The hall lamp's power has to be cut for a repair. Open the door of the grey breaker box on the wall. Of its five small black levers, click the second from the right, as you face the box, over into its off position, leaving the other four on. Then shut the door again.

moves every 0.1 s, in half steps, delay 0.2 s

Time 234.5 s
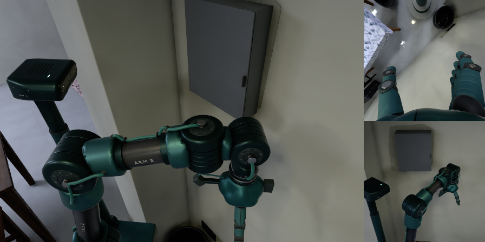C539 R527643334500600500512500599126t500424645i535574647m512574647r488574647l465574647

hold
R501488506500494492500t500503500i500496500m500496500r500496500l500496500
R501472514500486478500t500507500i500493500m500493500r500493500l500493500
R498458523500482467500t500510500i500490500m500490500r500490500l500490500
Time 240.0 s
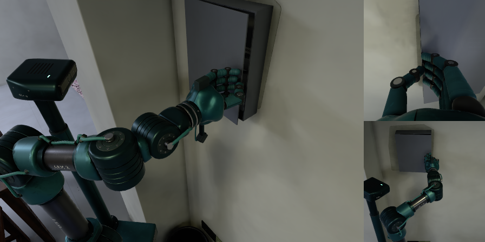C539 R527578380575500566434500575000t500491643i535502644m512508646r488508647l465502644

R421500480500526502500t500506497m500496498r500496498
R437500488498520502500t500499500m500499500r500499500
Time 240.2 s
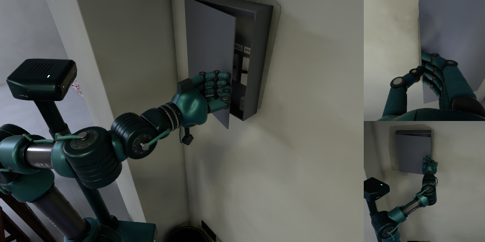C539 R519578376581499559441500581000t500491643i535501644m512508646r488508647l465502644

R462500495498512502500i500501500m500501500r500501500l500501500
R484500499500502500500t500499500
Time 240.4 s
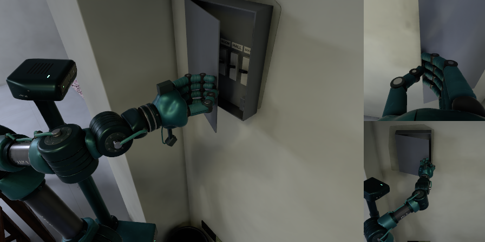C539 R511578374586499551449500586000t500491643i535501644m512508647r488508647l465502644

R498500498500494500500t500499500i500502500m500501499r500501499l500502500
R501500496500490500500t500499500i500502500l500502500
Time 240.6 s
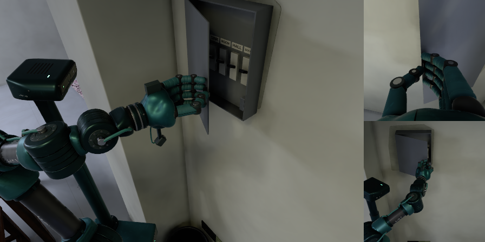C539 R507578373588500547453500588001t500490644i535501644m512509647r488509647l465502644

R501502496500488500500t500495500i500506501m500505500r500505500l500506501
R503504495500488500500t500490500i500512502m500509500r500509500l500512502
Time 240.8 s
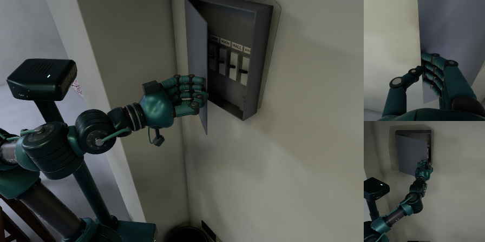C539 R506578373588500547453500588002t500489644i535502644m512510647r488510647l465503644

R506506499500486500500t500488501i500516502m500512500r500512500l500515502
R506506501500486500500t500486501i500516502m500512500r500512500l500516502
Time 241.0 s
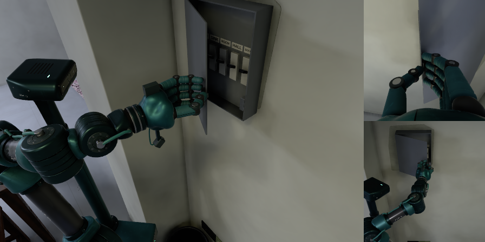C539 R506578373586500550450500586004t500489644i535503644m512511646r488511647l465504644

R505508507500486500500t500486500i500516501m500511500r500511500l500515501
R507510513500486500500t500486500i500514500m500511500r500511500l500514500
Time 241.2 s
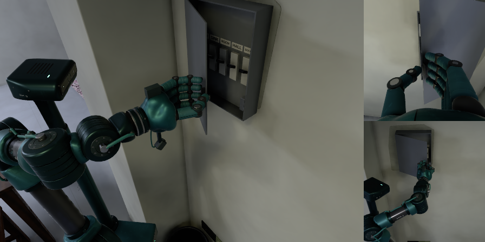C539 R506579372584500555445500584017t500483644i535513646m512518646r488518647l465513646

R505512526502486500500t500486500i500513500m500511500r500511500l500513500
R503512536502488502500t500491500
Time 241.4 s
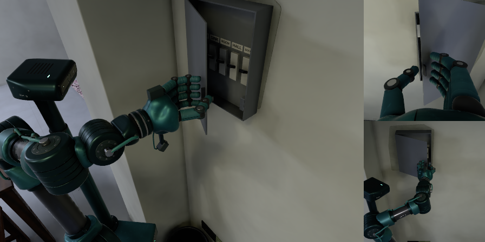C539 R507580373581500559441500581030t500476645i535522647m512524647r488524647l465522647

R492510542t500494500m500504500r500504500
R482510534500502500500
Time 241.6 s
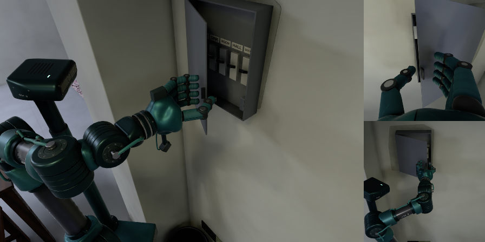C539 R507580374579500562438500579041t500470644i535528646m512529647r488529647l465528647

R470508524498510498500
R466508513498516498500
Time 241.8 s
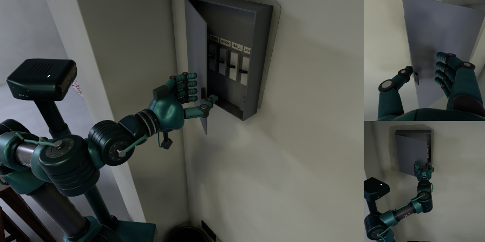C539 R507582380576500565435499576051t500465644i535534647m512534647r488534647l465534647

R463508507498520500500
R464510503500516502500
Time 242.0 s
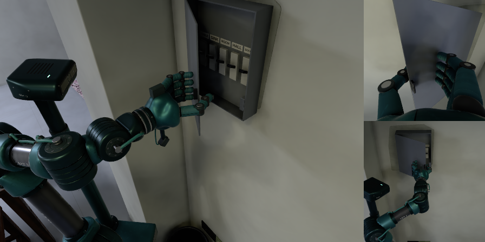C539 R505583382578500563437500578053t500464644i535535647m512534647r488535647l465535647

R466508502
R472510501500506502500
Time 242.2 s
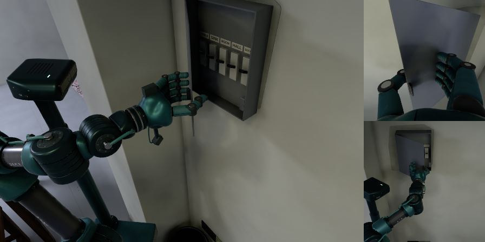C539 R501584383582500557443500582053t500463644i535535647m512535647r488535647l465535647

R472508505
R464508505
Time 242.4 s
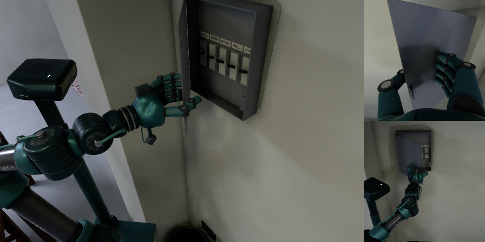C539 R497585383584500555445500584053t500463644i535535647m512535647r488535647l465535647

R437514502
R407518501498498498500
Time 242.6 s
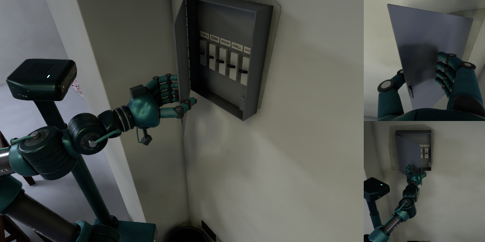C539 R495585384584500554446499584053t500463644i535535647m512535647r488535647l465535647

R407516503498492498500
R423514504498488498500
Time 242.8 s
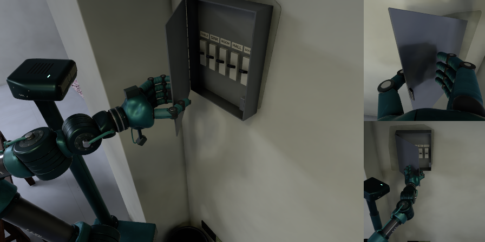C539 R492586384584500554446499584053t500463644i535535647m512535647r488535647l465535647

R428510508498486500500
R441506509498484500500
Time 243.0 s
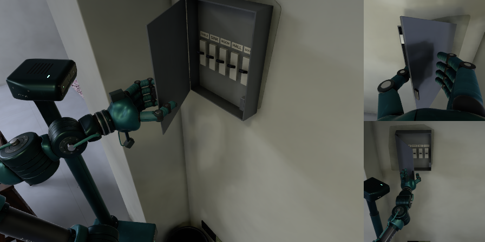C539 R481588385584500555445500584053t500463644i535535647m512535647r488535647l465535647

R458504512498482500500
R459502512500480500500
